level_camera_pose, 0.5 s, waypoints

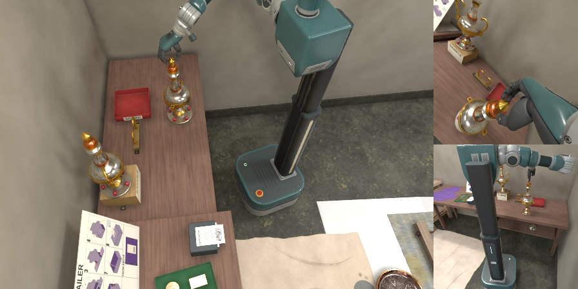R -200 1037 1068, 1 100 1, -95 2 -33, 32, tips 15 23 124, 24 70 126, 6 70 125, -10 41 63, -22 40 58. Base. Camera 2165, 0 86 52, 100 0 0
R450759517501600501405502467032t500500500i500500500m500500500r500500500l500500500 B500500500

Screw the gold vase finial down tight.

R450759517500600500456500410033r500500503l501499502
